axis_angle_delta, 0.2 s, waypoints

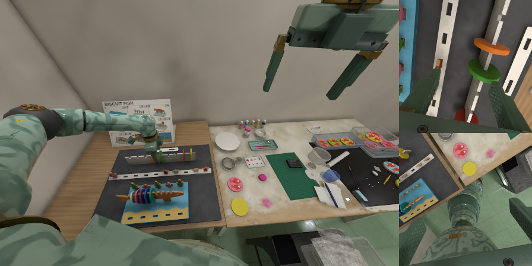R 398 -105 594, 0 0 -100, 0 -100 0, 110. L 444 345 146, -1 0 -100, 94 34 -1, 64. Base. Camera 105 21 721, 67 18 -71, 26 -96 0

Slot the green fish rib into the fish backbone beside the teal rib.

right position: 0.0 -0.1 0.0; rotation: 0.06 -0.63 -0.78 0.1
left position: 2.9 1.1 -1.6; rotation: 0.71 -0.70 -0.01 0.8
base: 0.0 0.0 0.0
